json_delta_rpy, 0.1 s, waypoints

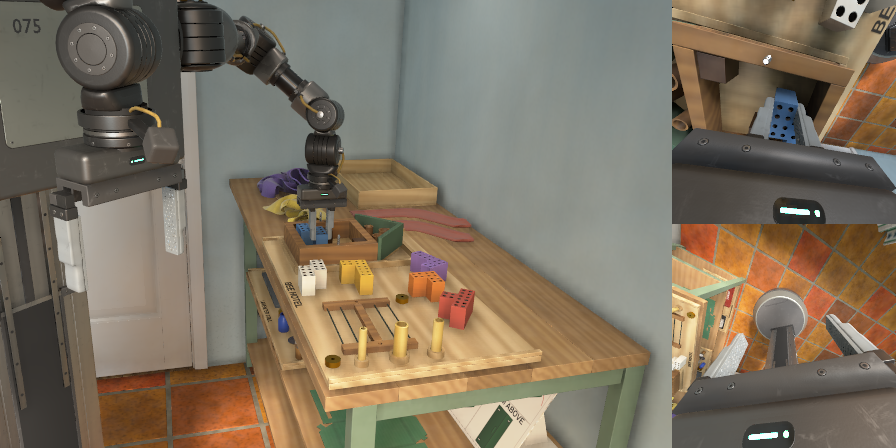R 366 -122 347, 0 0 -100, 0 -100 0, 110. L 68 653 83, 0 0 -100, -65 -76 0, 28. Base. Camera 858 -491 593, -52 79 -33, 83 56 3

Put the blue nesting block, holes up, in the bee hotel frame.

{"right": {"position": {"x": 0.2, "y": -0.2, "z": -0.1}}, "left": {"position": {"x": -0.2, "y": -0.9, "z": -5.7}, "rotation": {"roll": 0.0, "pitch": 0.1, "yaw": 0.0}, "grip": 0.00}, "base": {"forward": -0.2, "left": 0.0, "turn_left": 0.0}}
